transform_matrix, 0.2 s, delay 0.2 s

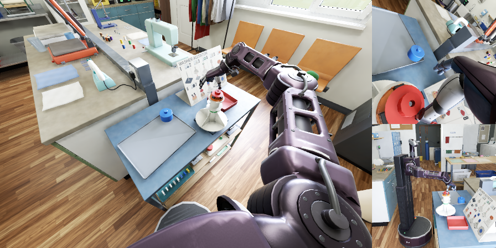R 587 -349 1032, 0 -1 -100, 61 79 -1, 81, tips 13 -6 103, 20 89 104, 6 90 105, -8 34 55, -18 33 50. Base. Head -22 51. Camera 121 -30 1424, 58 -23 -78, -37 -93 0
matrix: -0.794 0.607 -0.001 0.587 0.607 0.794 -0.008 -0.349 -0.004 -0.007 -1.000 1.032; gripper: 0.081; thumb: 0.013 -0.006 0.103; index: 0.020 0.089 0.104; middle: 0.006 0.090 0.105; ring: -0.008 0.034 0.055; little: -0.018 0.033 0.050
base: 0.000 0.000 0.000
head: -0.376 0.898

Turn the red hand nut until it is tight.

matrix: -0.793 0.609 0.001 0.578 0.609 0.793 0.001 -0.354 -0.001 0.001 -1.000 1.049; gripper: 0.066; thumb: 0.013 0.003 0.104; index: 0.020 0.080 0.105; middle: 0.006 0.083 0.105; ring: -0.008 0.034 0.056; little: -0.018 0.033 0.049
